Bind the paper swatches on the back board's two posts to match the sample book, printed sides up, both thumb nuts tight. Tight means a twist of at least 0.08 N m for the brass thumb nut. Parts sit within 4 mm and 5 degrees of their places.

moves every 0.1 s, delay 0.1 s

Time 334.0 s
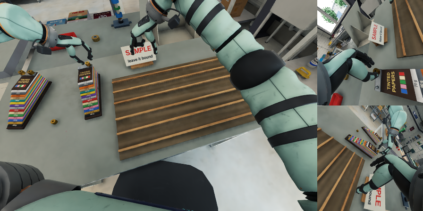C561 R486567343500600500400500498050t513497604i512582605m505536562e555547295 L422578348500600500442500419023t512478604i519443605m505442605e378522264 E509549

L501504497t500495500i501504500m500505500
L501506498
L501506499t500496500i500504500m500505500
L501503499i499500500m500501499
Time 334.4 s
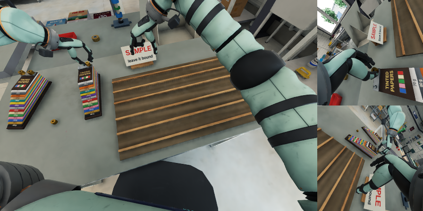C561 R486566343500600500400500498050t513497604i512582605m505536562e555547295 L422580348500600500441500419016t512475604i520447605m505447605e378523264 E509549

L501500499500500501500t501493498i499502500m500502499
Lt501490497i499504499m500504498
L501498499500504500500t501489497
L501498499500522500500i500503499m500505498
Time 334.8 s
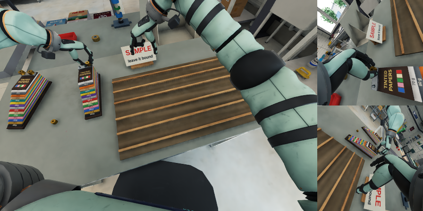C561 R486567343500600500400500498050t513497604i512582605m505536562e555547295 L422581348500600500441500419012t513473604i519449605m506448605e378523264 E509549

L500498500500540501500t500489497i500503499m499506498
L501499500500548500500t500489497i499504499e513507529
L501498501500551499500t499488496i499505499m499507498
L501498501500551500500t498486495i499505498
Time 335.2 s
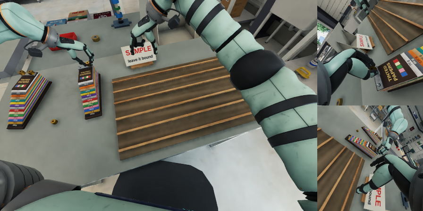C561 R486567344500600500400500498050t513497604i512582605m505536562e555547295 L422581348499600500409499458010t515472604i520450605m505449604e381525271 E509549

L502499500500550500500t498486495i499506498m500509497
L502498500500550500500t498485494i499506498m500509496
L502498500500551501500t498484494i499506498m500510496
L503498499500551501500
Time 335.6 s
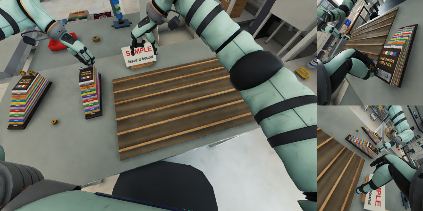C561 R486567344500600500400500498050t513497604i512582605m505536562e555547295 L422582349501600501406500534008t515471604i519451604m505449605e392529287 E509549

L503498499499550501500t497486495i499505498m500509496
L503498499499550502500t497487496i500503499m501507497
L503498499500550502500t496489496
L503498498500550501500t496490497i500502500m500506498
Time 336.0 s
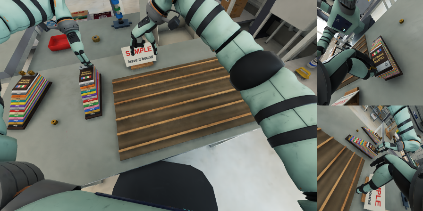C561 R486567343500600500400500498050t513497604i512582605m505536562e555547295 L422582349501600500465500594009t515471604i520451604m505449605e411525301 E509549

L503498498500551501500t496491497i499501500m500506498
L502498498500551501500t497493498i499500500m500505498
L501498497500551501500t497494498m500504498
L501498497500550501500t497495498i500499500
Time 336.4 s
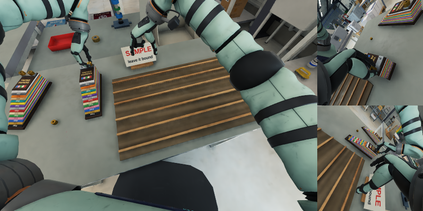C561 R486567343500600500400500498050t513497604i512582605m505536562e555547295 L423582349501600500531500595010t513472604i520451605m506449605e416520302 E509549

L501498497500550501500t497495498
L501498497501551501500t498493498
L501498497501551500500t499489497i500502499m500505498
L501498497500550500500t499485495i499505498m500507497
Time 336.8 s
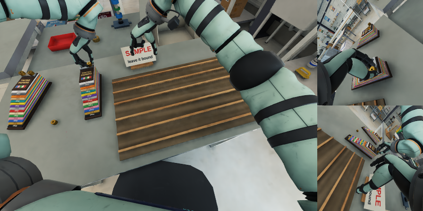C561 R486567343500600500400500498050t513497604i512582605m505536562e554547295 L423582349501600500593500537011t513473604i520450605m505449605e410511295 E509549

L500498497500550500500t499485495
L500498498500550500500
L501497498500550500500m499508497
L501498498501551500500
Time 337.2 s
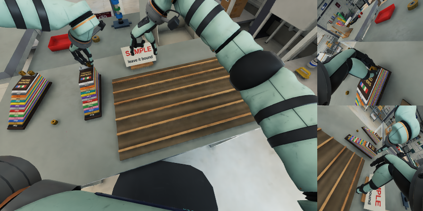C561 R486567343500600500400500498050t513497604i512582605m505536562e554547295 L423582349500600499593500462010t513472604i519451604m506449605e398509285 E509549

L500498498501551500500
L500497498500550499500
L500498498500547499500
L500498498501529500500
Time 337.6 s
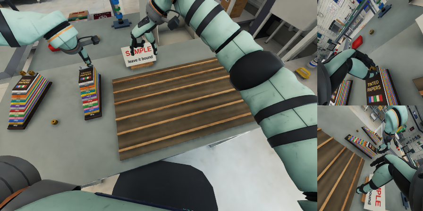C561 R486567344500600500400500498050t513497604i512582605m505536562e554547295 L423582349500600499548499412009t513472604i519451604m505449605e387512275 E509549

L500497499t499487496i500503499m500508496
Lt498490497i500502500m500507497
L501498499501500499500t498492497i500501500m500506497
Li500500501
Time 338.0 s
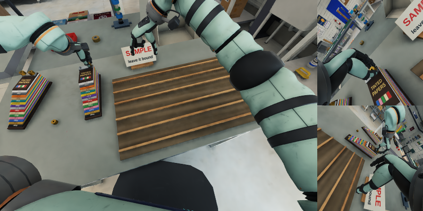C561 R486567344500600500400500498050t513497604i512582605m505536562e555547295 L423582348499600500525500403010t513473604i520451604m505449605e383515270 E509549

Lt498493498m500505498
Lt499495499m500504499
Lt500498500m500501500
Lt500501500i500500499m500499500
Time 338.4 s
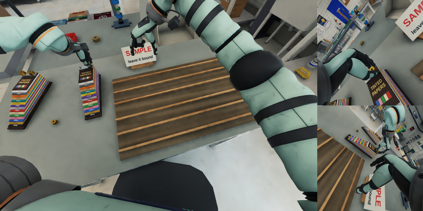C561 R486567344500600500400500498050t513497604i512582605m505536562e555547295 L423582349500600500525500403012t513474605i520451605m506448605e383515270 E509549

Li500499500
L501498499t500502500i500498500m500498500
Lt500502500i500497500m500498500
Lt500504500i500496500m500496500
Lt500503500i500496500
Li500496500
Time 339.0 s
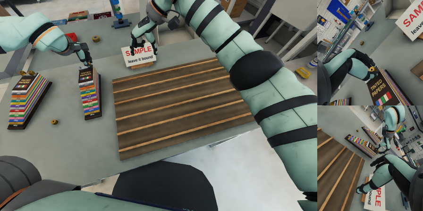C561 R486567344500600500400500498050t513497604i512582605m505536562e555547295 L423582349500600500525500403017t512476605i520448605m506445605e383515270 E509549

hold
Li500498500
hold
L501497499500499500500
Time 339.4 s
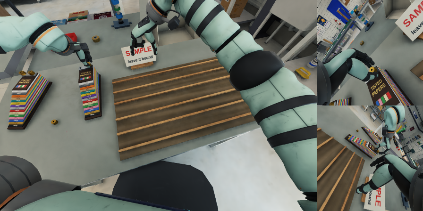C561 R486567344500600500400500498050t513497604i512582605m505536562e555547295 L423582349500600500525500403022t512478605i520444605m506443605e383515270 E509549

L501494499500494500500
L501490498500485500500
L501491498499469500500e519487520
L501493499499455501500e531482531
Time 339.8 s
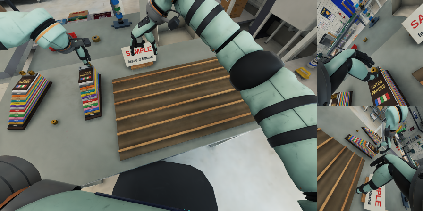C561 R486567344500600500400500498050t513497604i512582605m505536562e555547295 L423579348501600499549499413022t512478605i520443605m506443605e387512274 E509549

L502495500500449501500
L502497500500447501500
L501498499500447501500
L500499499500447501500
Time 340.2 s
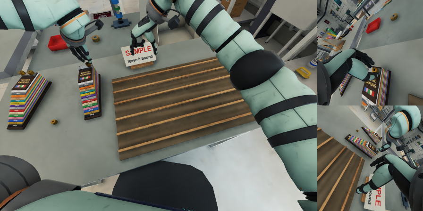C561 R486567343500600500400500498050t513497604i512582605m505536562e554547295 L423578349501600500594499465022t512478605i520443605m506443605e398507284 E509549

L501498499500447501500
L501498499499447501500
L501499499499447500500
L501499499500448500500
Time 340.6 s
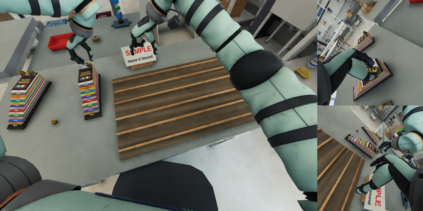C561 R486567343500600500400500498050t513497604i512582605m505536562e554547295 L423578349501600500584500554022t512478605i520443605m506443605e414510297 E509549

L500498499500448501500
L500498499500448501500
L500499498501449500500
L500499498501449500500
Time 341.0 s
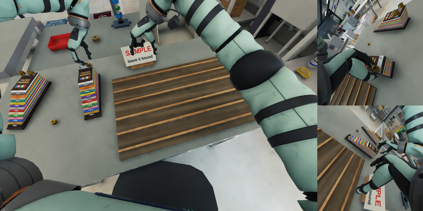C561 R486567343500600500400500498050t513497604i512582605m505536562e554547295 L423578349500600500519500598022t512478605i520443605m506443605e416518302 E509549

L500499498500448500500
L500499497500448500500
L499499497500449500500
L499498497501448499500
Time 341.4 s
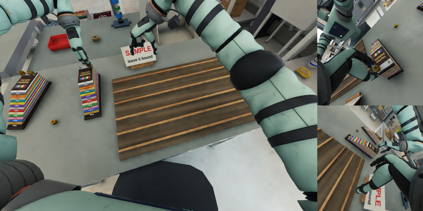C561 R486567343500600500400500498050t513497604i512582605m505536562e554547295 L423578349499600500451500587022t512478605i520443605m506443605e410524300 E509549

L500498497501448499500
L500498497501448500500
L501498498502447500500
L502497498502447499500
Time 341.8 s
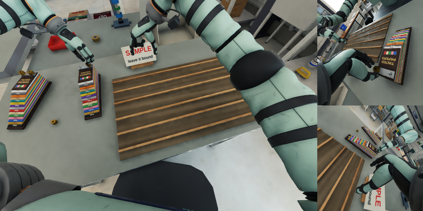C561 R486567343500600500400500498050t513497604i512582605m505536562e555547295 L422578349498600499403499525022t512478605i520443605m506443605e393528288 E509549

L502497497502447499500
L501497498502448500500
L501497498502448500500
L502497498502452499500
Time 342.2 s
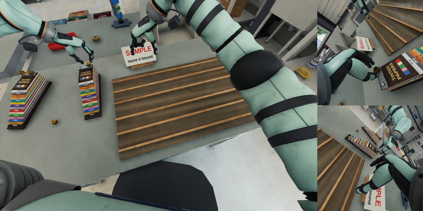C561 R486567343500600500400500498050t513497604i512582605m505536562e555547295 L422578349498600498416498446022t512478605i520443605m506443605e381525271 E509549

L503497498502471499500
L503497499502491499500
L502498499
L502498499501500500500
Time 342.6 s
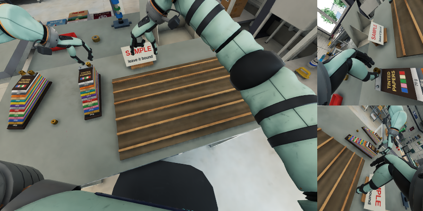C561 R486567343500600500400500498050t513497604i512582605m505536562e555547295 L422578349500600500441500419022t512478605i520443605m506443605e378523264 E509549

hold
L501497498
hold
hold
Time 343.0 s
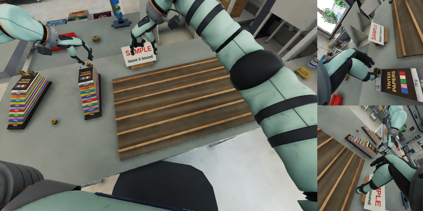C561 R486567343500600500400500498050t513497604i512582605m505536562e555547295 L423578348500600500441500419022t512478605i520443605m506443605e378523264 E509549

L500502497t500494500i500504500m500505500
L500506496
L500506497i500504500m500505500
L501505498t500496499i500501500m500502499
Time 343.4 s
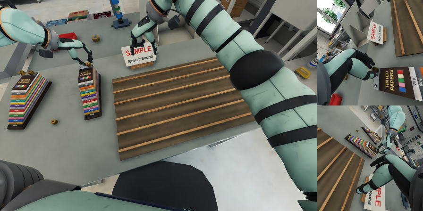C561 R486567343500600500400500498050t513497604i512582605m505536562e555547295 L422580348500600500441500419014t512474605i520447605m506448606e378523264 E509549

L502503499t501493497i500502499m500503498
L501501499t501491497i500504499m500505498
Lt501490497
L501499499500504500500t501490497
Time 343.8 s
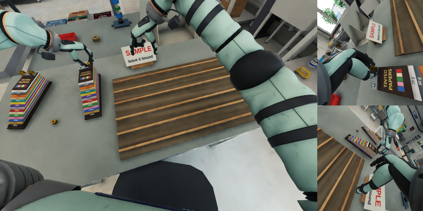C561 R486567344500600500400500498050t513497604i512582605m505536562e555547295 L422581348500600500441500419011t513472604i520449605m506448605e378523264 E509549

L501499499499521501500t501489497i499504499m499506498
L501499500499540501500t501488497
L501499500500549500500t501488496i499505498m499507497e513508529
L501499500500551499500t500487495i499505498
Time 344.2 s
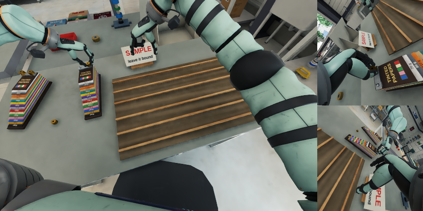C561 R486567344500600500400500498050t513497604i512582605m505536562e555547295 L422582348499600500409499458010t514471604i520449605m505449605e381526271 E509549

L502499500500551500500t500486495i499506498m500507497
L502499500500550500500t499485495
L502499500500550500500i498507498m500508498
L503499500500550500500t499484494m500508497
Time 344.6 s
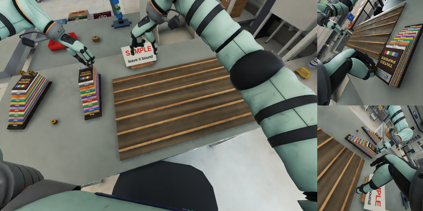C561 R486567343500600500400500498050t513497604i512582605m505536562e555547295 L422582348500600501406500534009t514471604i520449605m504449605e391529287 E509549

L503499500500551501500t499483493i498509497m500509496
L503499500500551501500t499482493
L503499500500550501500t498484494i499508497m501508496
L503498499500550501500t498485495m501508497
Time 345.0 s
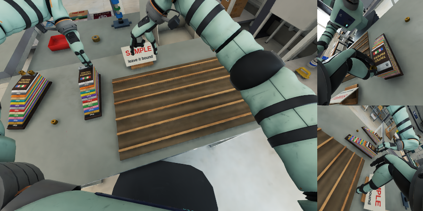C561 R486567343500600500400500498050t513497604i512582605m505536562e555547295 L422582349501600501448500585009t514470604i520449605m504449605e403528297 E509549

L503498499500550501500t498486495m500507497
L503498499500550501500t497487495i499507498m500507497
L502498499500551501500t497489496i499506498m500506497
L502498498500551501500
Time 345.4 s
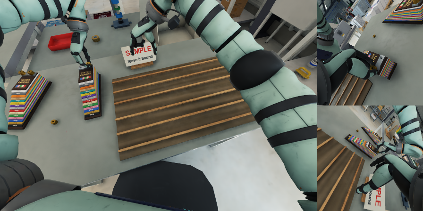C561 R486567343500600500400500498050t513497604i512582605m505536562e554547295 L422582349501600500531500595009t513470604i520449605m505448605e415520302 E509549

L502498498500550501500t498490496
L502498498500550500500
L501498498500550500500t499489496m500508497
L501498498500550500500t499485495i498507498
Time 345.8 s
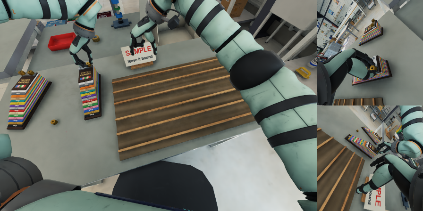C561 R486567343500600500400500498050t513497604i512582605m505536562e554547295 L423582348500600500589500546010t512471604i520450604m505448605e412512297 E509549

L502498498500550500500t500483494i498507498m500509497
L501498498500550500500
L501498498500550500500t500484494
L501499498500549499500t500486495m500508497
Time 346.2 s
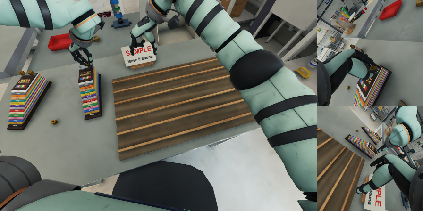C561 R486567343500600500400500498050t513497604i512582605m505536562e554547295 L423582348500600499598500480009t512471604i520449605m506448605e404509291 E509549

L500499499500549499500t500488496i499506498m500507497
L500498499500549499500t500490497i499505498
L500498499500549499500t500490497i499504498m500506498
L500499499500546500500t500491497m500505498
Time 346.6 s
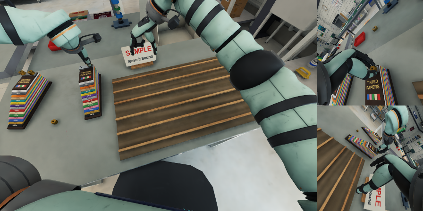C561 R486567343500600500400500498050t513497604i512582605m505536562e555547295 L423582348500600499549499413010t511472604i520450604m506448605e387512275 E509549

L500498499501528500500i499503499
L500498499501509499500t501490497m499506498
hold
Lt501489497i499505499
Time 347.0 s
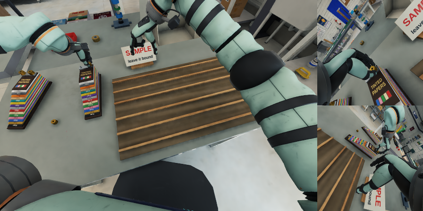C561 R486567344500600500400500498050t513497604i512582605m505536562e555547295 L423582348499600500525500403010t512472604i520449605m505449605e383515270 E509549

Lt500492497i499503499m500504498
Lt500497499i500501499m500501499
L500498499500500500500t500501500i500499500m500499500
Lt500501500i500498500m500498500
Lt500502500i500498500m500498500
Lt500502500i500497500m500497500
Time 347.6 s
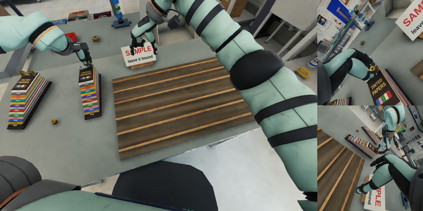C561 R486567343500600500400500498050t513497604i512582605m505536562e555547295 L423582348500600500525500403014t512474604i520447605m505447605e383515270 E509549

Lt500503500i500496500m500496500
Lt500503500i500497500
Lt501503500
hold
